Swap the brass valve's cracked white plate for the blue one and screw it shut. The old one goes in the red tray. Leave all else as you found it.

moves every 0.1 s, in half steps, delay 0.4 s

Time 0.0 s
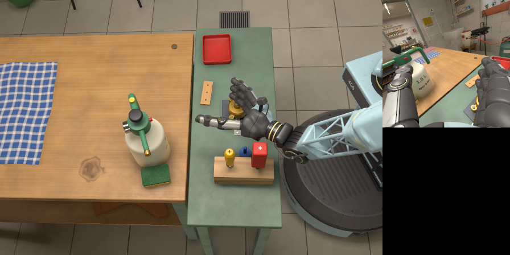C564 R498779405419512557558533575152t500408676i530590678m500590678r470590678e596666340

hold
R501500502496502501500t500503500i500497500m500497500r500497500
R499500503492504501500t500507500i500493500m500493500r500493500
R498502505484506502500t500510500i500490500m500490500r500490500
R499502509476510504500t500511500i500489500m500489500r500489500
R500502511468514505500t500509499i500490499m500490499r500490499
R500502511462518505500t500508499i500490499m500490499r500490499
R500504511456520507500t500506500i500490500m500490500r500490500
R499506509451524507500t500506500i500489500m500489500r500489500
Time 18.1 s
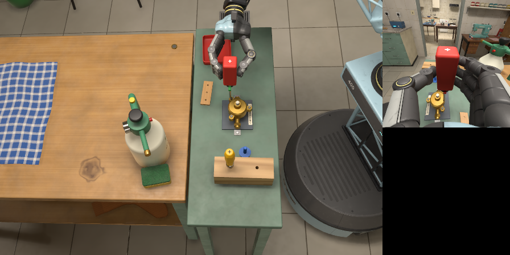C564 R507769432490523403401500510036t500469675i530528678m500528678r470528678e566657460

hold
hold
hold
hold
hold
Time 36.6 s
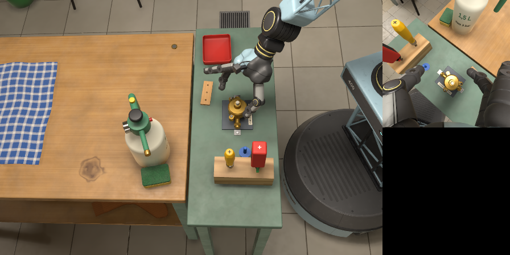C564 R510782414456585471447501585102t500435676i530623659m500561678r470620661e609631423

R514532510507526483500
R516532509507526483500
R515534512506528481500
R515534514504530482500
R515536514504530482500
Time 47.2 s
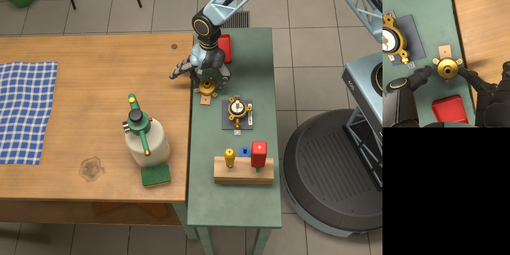C564 R489810448492598481407499536057t500458676i530624657m500539678r470620661e566650439

R559482456477522512500t500501500r500503497
R557490458477520512500m500504501r500505496
R552496460479518514500r500505496
R538498470484514510500
R525500481489508506500
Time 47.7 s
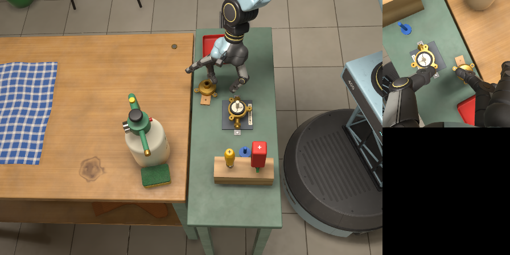C564 R505799436476591465416499554047t500462675i530624657m500532677r470620661e586640444

R514502491493504505500
R509500495
R505500496498502501500
hold
hold
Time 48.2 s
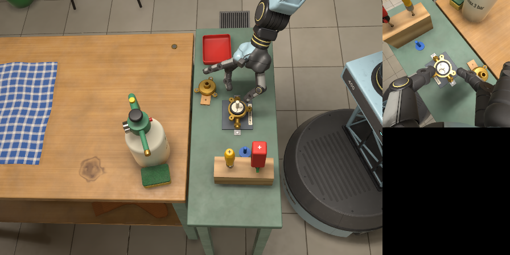C564 R515798428463583457424500565050t500462676i530625656m500535678r470625657e594638447

hold
hold
R493518492t500503500m500497500
R486536484t500504500m500495500
R487544488t500504500
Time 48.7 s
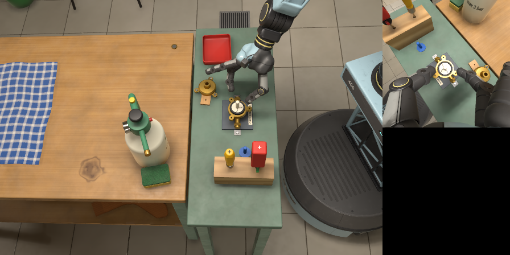C564 R516798427462582457425500566050t500462676i530625656m500535678r470625657e594638448

R494536496t500504500m500495500
R499520498t500504500m500495500
Rt500504500m500495500
Rt500504500m500495500
Rt500504500m500495500
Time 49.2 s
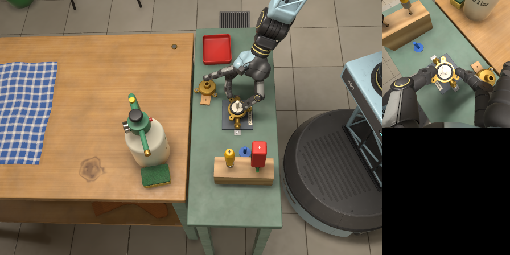C564 R513806425462582456425500566041t500466676i530625656m500530678r470625657e586643453

Rt500504500m500495500
Rt500504500m500495500
Rt500504500m500495500
Rt500504500m500495500
Rt500504500m500495500
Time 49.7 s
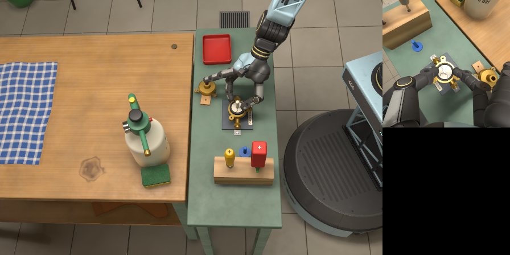C564 R513807425462582457425500566028t500471675i530625656m500523678r470625657e585643454

Rt500504500m500495500
Rt500504500m500495500
Rt500504500m500495500
Rt500504500m500495500
Rt500504500m500495500
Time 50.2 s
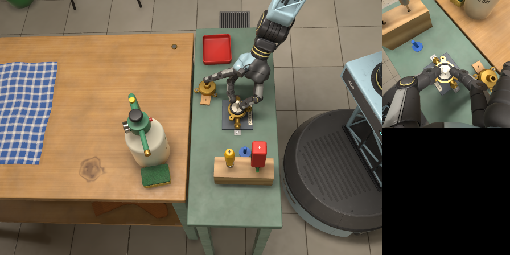C564 R513807425462582457425500566016t500477675i530625656m500516678r470625657e585643454

Rt500501500i500499501m500497499r500499501
Rt500503499i500497502m500493497r500496503
Rt500506497i500493506m500489494r500493506
Ri500493506r500493506
R500496500t500508497i500492506m500488495r500492506
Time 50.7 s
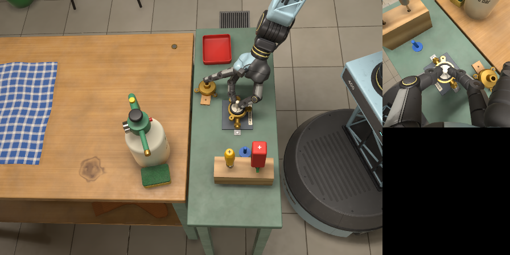C564 R513807425462582457425500566008t500480676i530625657m500512679r470625657e585643454

R500476500i500492506r500492506
R501458502500504500500i500492506r500492506
R498462513500516500500t500507498i500492505r500492505
R494478532500528500500i500492505r500492505
R488496562500530500500i500492505r500492505
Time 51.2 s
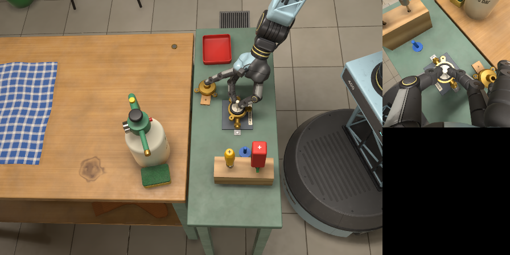C564 R513805425462582456425500566007t500481675i530615665m500511678r470615665e587642452

R482508587500526500500i500492505r500492505
R478516601500524500500i500492504r500493504
R479518603500522500500i500495502r500496502
R480516600500522500500
R478516601502522499500i500496501r500498501
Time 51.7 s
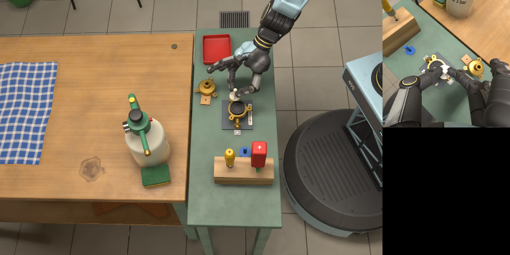C564 R510801440453582466442500582007t500481675i530602673m500511678r470602673e592640451

R478516599503522501500
R478516599501522502500
R480516600500522500500
R478516601502522499500
R479520597503522501500
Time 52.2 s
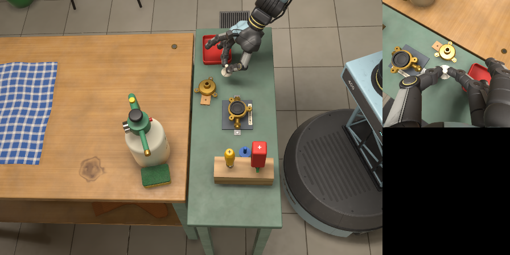C564 R504805465448582476458500591007t500481675i530595676m500511678r470598675e588645461

R482526587503520501500
R488536555502512499500
R495544521
R499538503501502502500
R500526500
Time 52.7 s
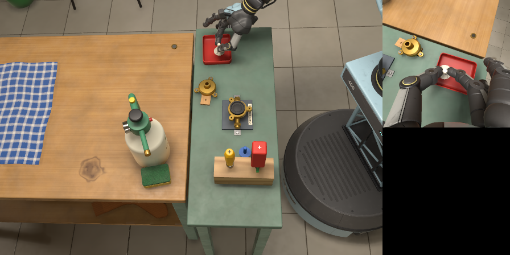C564 R499811492444582486477500597007t500481675i530594676m500511678r470598676e583652472

R502514499
R501508497
hold
R500504500
hold
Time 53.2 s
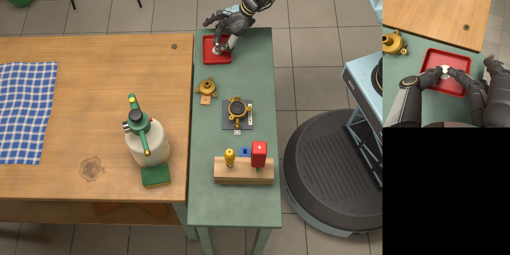C564 R498819495443581488479500598007t500481675i530594676m500511678r470598676e578657478

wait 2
Rt500503499m500494498
R501502497t500499500m500499500
Rm500501500
Rt500499500
Rt500499500m500501500
R500500500t500499500i500502499m500501500r500502499
Rt500495500i500504498m500506500r500503498
R500496500t500491500i500517491m500512500r500515491
R500478500t500488500i500520489m500514500r500516490e519486493
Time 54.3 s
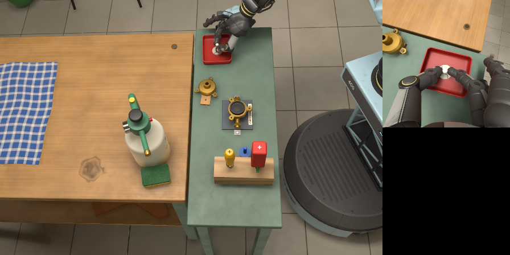C564 R498820495443581488479500598010t500479676i530594676m500513678r470598676e578658478

R502456495500498500500t500487500i500517490m500514500r500516489e529472481
R514450467500490500500t500487500i500515489m500513500r500514489e532462465
R524456436499482498500t500491500i500510492r500511492e530462458
R531470415499474498500t500495500i500508494m500506500e526468461
R536482404500470500500t500499500r500504497
R537490402500470500500t500502500
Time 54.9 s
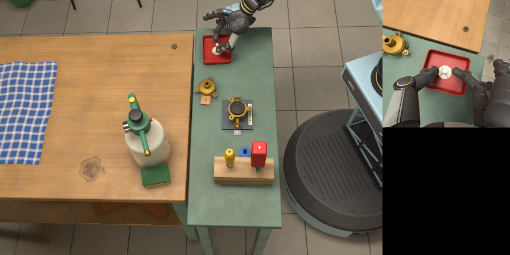C564 R499813494443581487478500597038t500467676i530615665m500528678r470615665e583652473

R537490400499470498500t500502500
R536490398499468498500
R532492398499466498500
R527496397499468498500i500500499
R523500396499468498500
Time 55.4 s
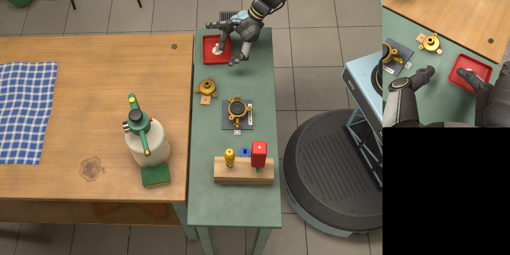C564 R508807469449582475455499589051t500461676i530625657m500536678r470625657e589645463

R520502395497466499500i500501499
R516504395497466499500i500505496
R511508392499466498500i500505496
R504510392500464500500i500503497
R501512394500464500500
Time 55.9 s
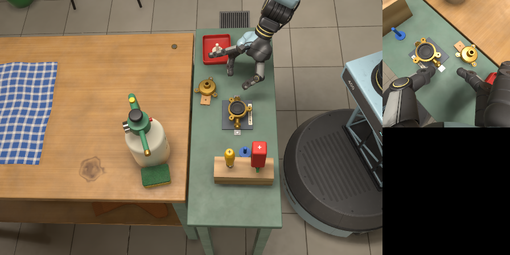C564 R516806441459583461430499572050t500462676i530621660m500536678r470625657e589642455

R499514396499466498500
R497514397499468498500i500503497
R496514406500470500500
R497508431500478500500
R498504458498486501500
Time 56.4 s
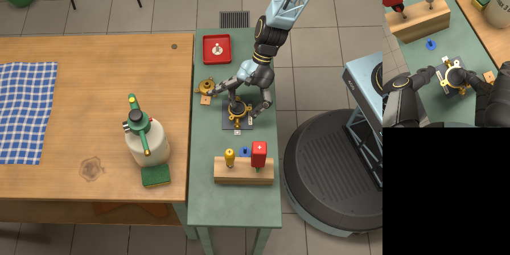C564 R519808412475583450411500545050t500462676i530623659m500536678r470625657e580644448

R498502477498492501500
R499502490500496500500i500503497
R500500494500498500500
hold
R500500500
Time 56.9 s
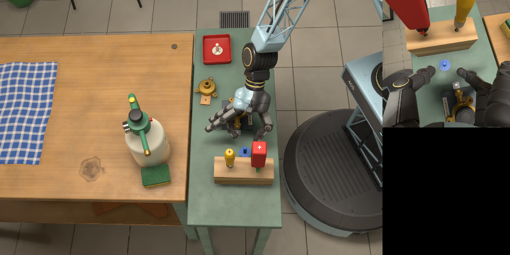C564 R518811392486583446403500525050t500462676i530623659m500536678r470625657e572647444

hold
hold
R499512492t500502500i500502498m500498500
R498524484t500505500m500495500
R497530484
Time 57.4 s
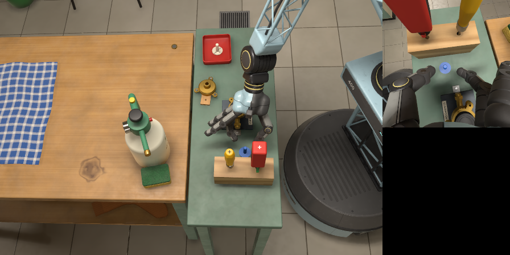C564 R518811391487583446403500524050t500462676i530622659m500536678r470625657e572648443

R498530488t500505500i500503497m500495500
R500528494t500505500m500495500
R499524498t500505500m500495500
R500512500t500505500m500495500
Rt500505500m500495500
